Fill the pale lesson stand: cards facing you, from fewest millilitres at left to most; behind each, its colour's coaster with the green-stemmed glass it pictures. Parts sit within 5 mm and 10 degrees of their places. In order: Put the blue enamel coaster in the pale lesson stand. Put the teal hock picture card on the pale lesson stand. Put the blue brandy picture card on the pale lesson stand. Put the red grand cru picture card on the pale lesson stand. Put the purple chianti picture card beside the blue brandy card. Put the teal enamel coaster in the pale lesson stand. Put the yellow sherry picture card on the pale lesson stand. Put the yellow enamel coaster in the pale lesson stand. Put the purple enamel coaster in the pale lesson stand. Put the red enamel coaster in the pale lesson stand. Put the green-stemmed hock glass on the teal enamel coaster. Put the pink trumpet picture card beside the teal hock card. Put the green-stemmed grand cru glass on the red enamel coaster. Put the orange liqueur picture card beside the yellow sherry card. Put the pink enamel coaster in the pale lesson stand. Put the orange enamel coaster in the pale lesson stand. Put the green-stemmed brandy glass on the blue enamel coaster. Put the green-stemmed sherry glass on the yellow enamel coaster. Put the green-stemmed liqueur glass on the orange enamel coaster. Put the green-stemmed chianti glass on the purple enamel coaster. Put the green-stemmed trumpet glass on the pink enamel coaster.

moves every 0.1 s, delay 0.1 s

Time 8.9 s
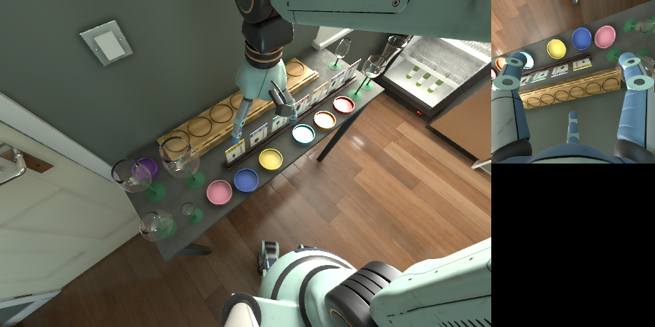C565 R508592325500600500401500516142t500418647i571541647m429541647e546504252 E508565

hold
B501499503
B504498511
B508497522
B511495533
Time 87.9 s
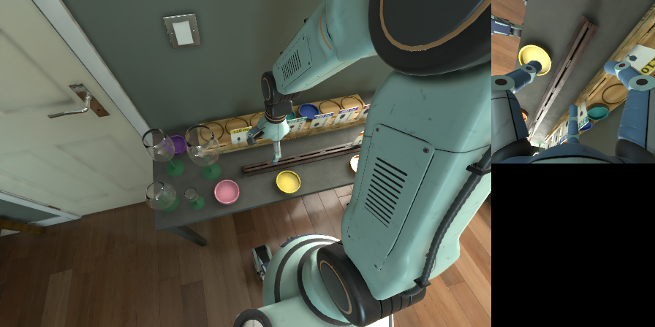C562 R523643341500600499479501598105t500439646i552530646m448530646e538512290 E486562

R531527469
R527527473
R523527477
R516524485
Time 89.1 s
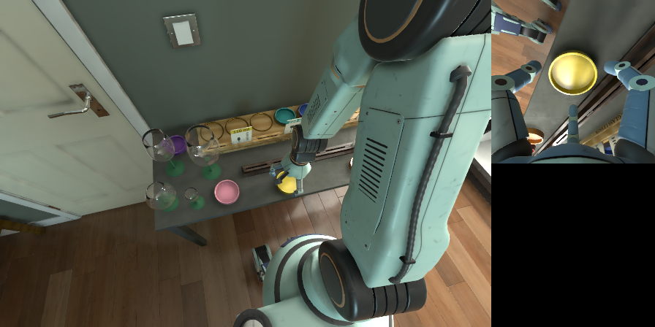C562 R541666323500600499478501598105t500439646i552530646m448530646e542519302 E486562

hold
R501505501
R501511501
R501513502
R501512501
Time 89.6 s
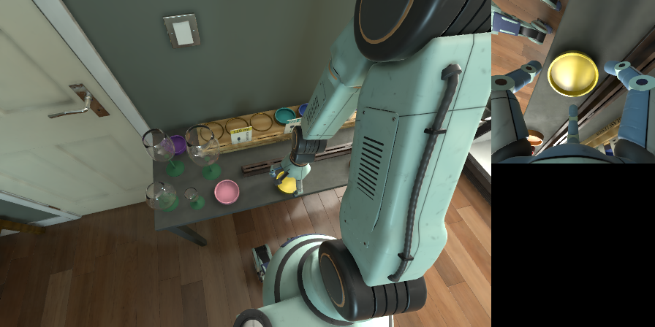C562 R541668323500600499478501598105t500439646i552530646m448530646e542521305 E486562

R500509501
R500507500
hold
hold
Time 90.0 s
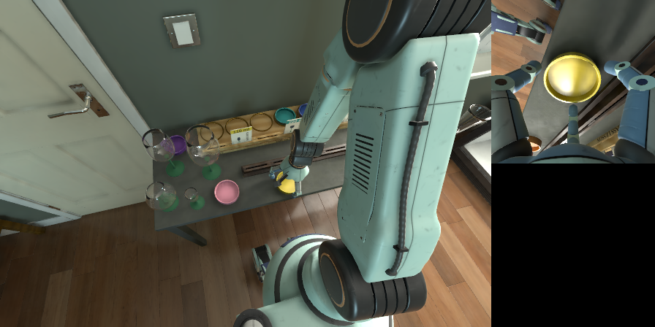C562 R541673323500600499478501598105t500439646i552530646m448530646e541525309 E486562

hold
Rt500509500i494497500m505497500
Rt500515500i489493500m511493500
Ri489493500
Rt500495500i495497500m505497500
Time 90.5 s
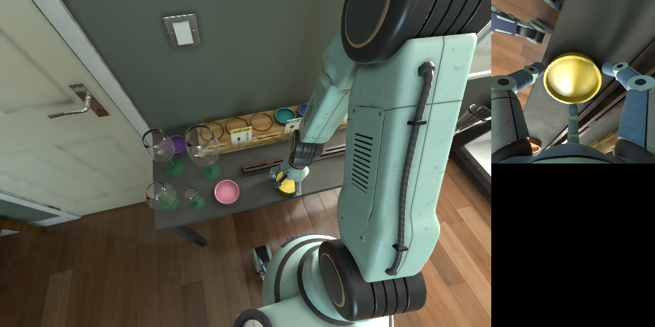C562 R541673323500600499478501598088t500449646i546526646m454527646e541525309 E486562

Rt500500501i492495500m508495500
Rt500509499i483491498m517490498
R500499500t500518498i477488495m523487495
R500494500
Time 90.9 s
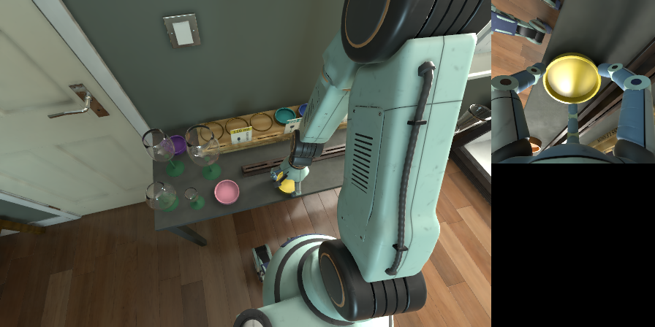C562 R541673323500600499478501598086t500447647i543524647m456525647e541525309 E486562

R500487500i479488496
R499477501t500516498m522488496
R497467503
R493459509
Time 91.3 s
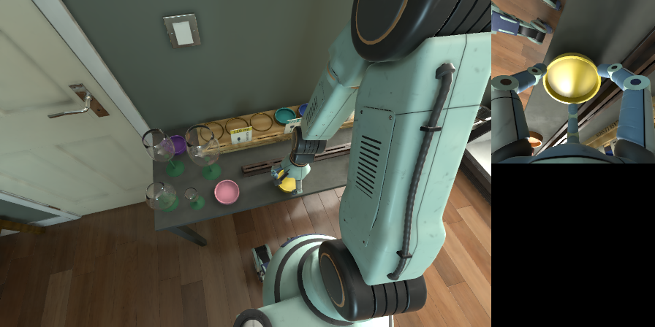C562 R541667324500600499478501598085t500448647i543524646m457525646e542520303 E486562

R489456516
R483460524
R478467531
R474477536
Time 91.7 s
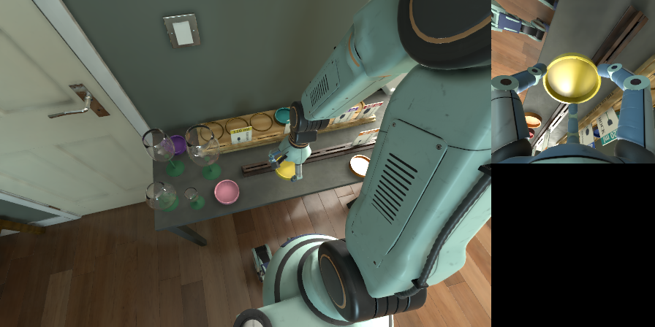C562 R535647332500600499478501598085t500448647i543524646m457525646e541511288 E486562

R471484540
R469490542
R469492542
R469492541
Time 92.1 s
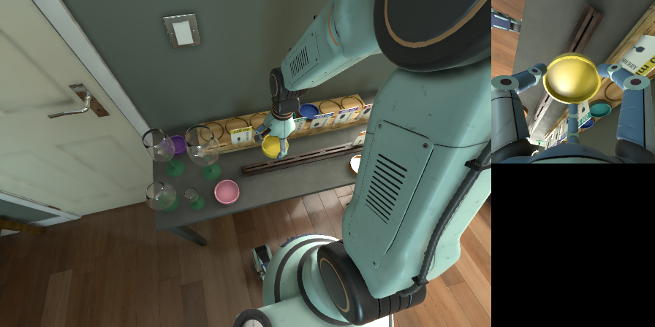C562 R525641347500600499478501598085t500448647i543524646m457525646e538514292 E486562

R469492541
R469492540
R469492540
R468493540
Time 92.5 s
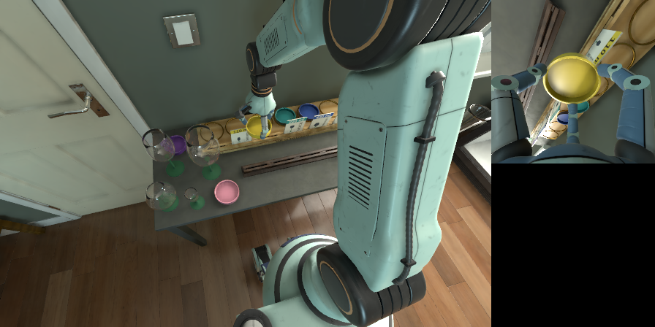C562 R511637366500600498478502598085t500448647i543524646m457525646e532521302 E486562

R469498537
R472508533
R478520528
R483534521
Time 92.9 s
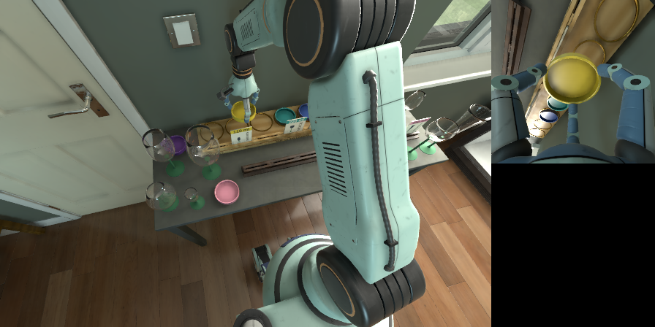C562 R499637382500600498478502598085t500448647i543524646m457525646e525532313 E486562

R488543515
R492545509
R496541504
R499531501
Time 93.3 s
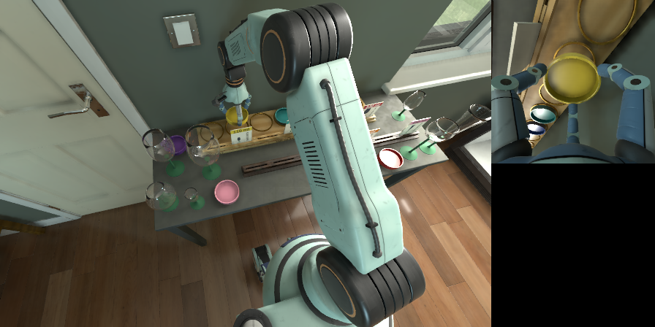C562 R493654390500600498478502598085t500448647i543524646m457525646e520546322 E486562

R500522500
R501514500500500500500
R501509500
R500505500
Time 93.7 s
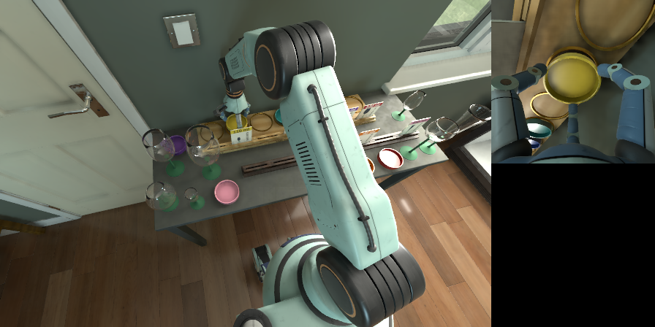C562 R492665390500600499478501598085t500448647i543524646m457525646e519552325 E486562

Ri478489496m521487496
hold
R500500500
hold
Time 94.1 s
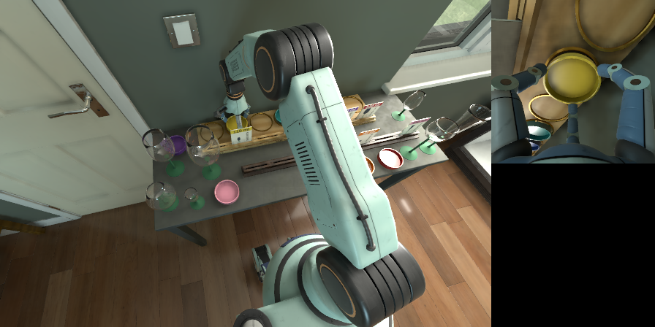C562 R492666390500600499478501598085t500448647i542524646m456524646e519553326 E486562

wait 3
R499501499
R499502499
R500503500
R500503500
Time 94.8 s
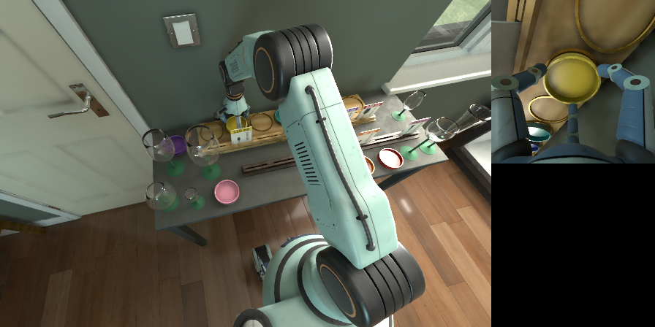C562 R492667390500600499478501598085t500448647i542524646m456524646e518553326 E486562

R500503500
R500503500
R500503500
R500503500
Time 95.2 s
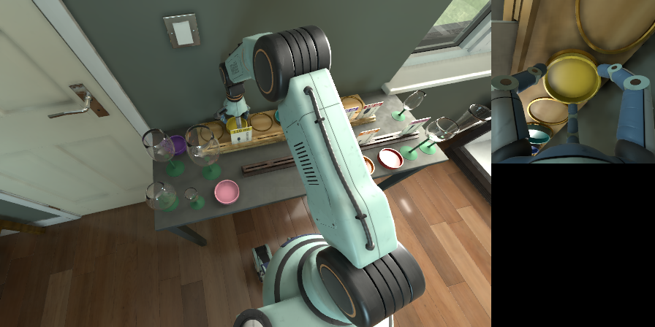C562 R492669390500600499478501598085t500448647i542524646m456524646e518554326 E486562

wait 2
Rt500508500i489494499m511494499
R500500500t500499500i500500501m500500501
Rt500498500i502501500m498501500
R500500500t500496500i503502500m497502500
Rt500492500i509505500m492505500
R500499500i509505500m493505500
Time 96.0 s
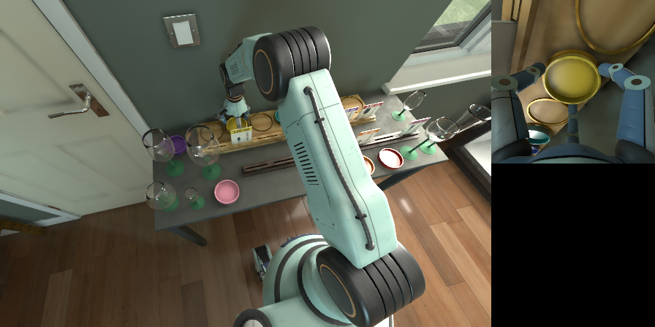C562 R492669390500600499478501598090t500445647i545526647m454526647e518554326 E486562

R500494500t500497500i506504500
R500488500m499501500
R499478500500501500500t500501500
R498467499500502500500
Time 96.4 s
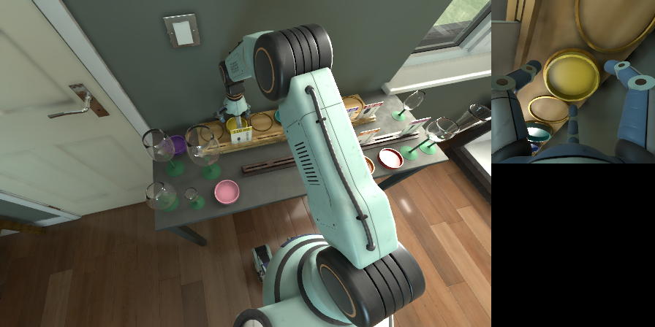C562 R492666390500600499478501598106t500439647i553530647m447530647e519553326 E486562

R494458497500504500500
R489453494500506500500
R481453490500508500500
R474458486499509500500
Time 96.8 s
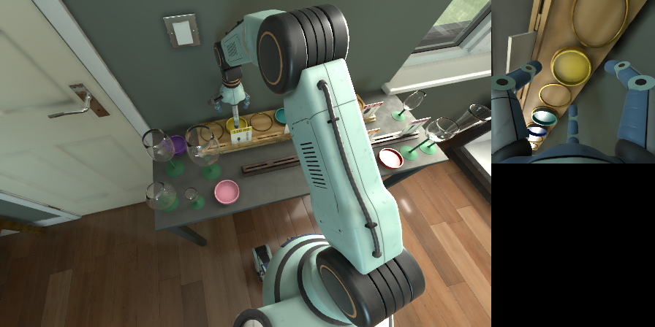C562 R489649389500600499484501599105t500440647i553531647m448530647e519543320 E486562

R466465483499511500500
R460472481500513500500
R457477480500514500500
R456479480499515500500
